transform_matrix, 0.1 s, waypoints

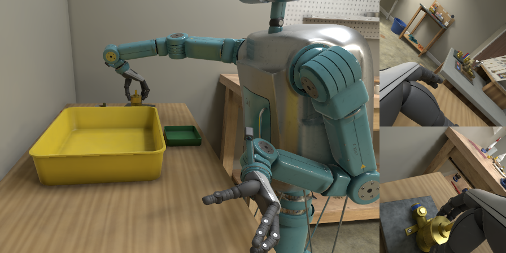R 514 -532 71, 0 -1 -100, -96 -27 0, 46, tips 7 15 124, 25 75 125, 4 78 126. L 362 399 78, 88 46 -13, 47 -87 17, 96, tips 15 12 123, 21 -106 124, 4 -106 125. Base. Camera 522 797 390, -18 -93 -33, -98 18 4
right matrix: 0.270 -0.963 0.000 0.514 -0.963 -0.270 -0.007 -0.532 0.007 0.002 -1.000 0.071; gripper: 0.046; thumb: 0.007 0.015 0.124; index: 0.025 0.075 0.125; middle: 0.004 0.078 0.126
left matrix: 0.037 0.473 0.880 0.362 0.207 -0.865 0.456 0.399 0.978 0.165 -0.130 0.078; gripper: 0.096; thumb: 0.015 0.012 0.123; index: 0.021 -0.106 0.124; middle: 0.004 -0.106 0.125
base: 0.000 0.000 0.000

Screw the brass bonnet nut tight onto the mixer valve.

right matrix: 0.273 -0.962 0.000 0.514 -0.962 -0.273 -0.005 -0.530 0.005 0.001 -1.000 0.075; gripper: 0.051; thumb: 0.007 0.013 0.124; index: 0.024 0.078 0.125; middle: 0.004 0.081 0.126
left matrix: 0.032 0.472 0.881 0.362 0.207 -0.865 0.456 0.400 0.978 0.168 -0.126 0.078
